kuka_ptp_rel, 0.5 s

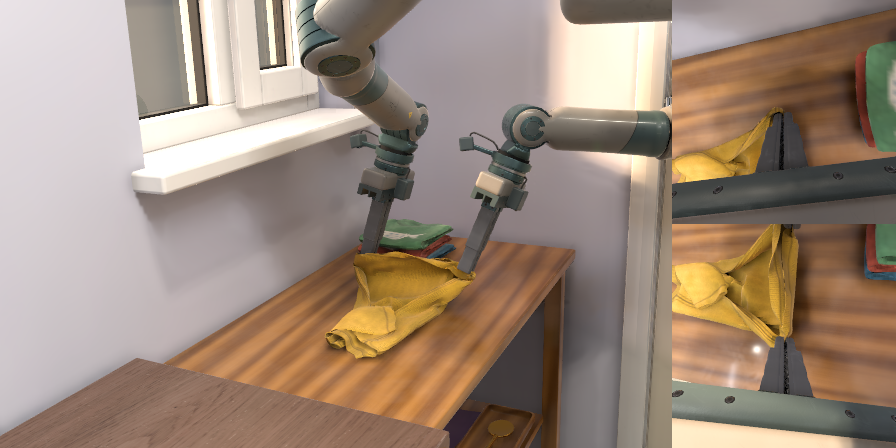R joints -21 24 -21 126 15 -73 33, 338 -176 845, 32 24 -92, 0 -97 -25, 3. L joints 62 -15 -116 63 -123 72 -86, 526 -162 847, 25 14 -96, 0 -99 -14, 2. Torso joints 943. Base. Camera -99 1024 1285, 48 -83 -27, -87 -49 -5

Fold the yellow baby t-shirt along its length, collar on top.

R: PTP_REL {A1 -0.01, A2 0.07, A3 -0.02, A4 0.04, A5 -0.02, A6 -0.25, A7 -0.01}
R: GRIP(0.0)
L: PTP_REL {A1 -0.02, A2 -0.06, A3 -0.10, A4 -0.13, A5 -0.29, A6 -0.14, A7 0.17}
L: GRIP(0.0)
